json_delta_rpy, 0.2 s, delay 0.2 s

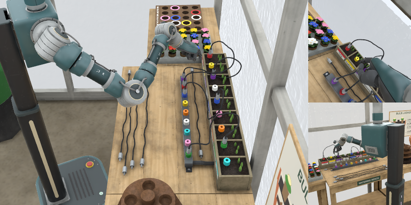R 640 -115 169, 3 -2 -100, 99 -12 3, 0, tips 32 78 94, 28 110 121, 5 40 64, -10 37 59, -22 37 54. Base. Camera -40 -1353 1192, 28 69 -67, 92 -40 -3

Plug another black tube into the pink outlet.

{"arm": {"position": {"x": 9.1, "y": 35.4, "z": -22.6}, "rotation": {"roll": 3.3, "pitch": 0.0, "yaw": -0.8}}}
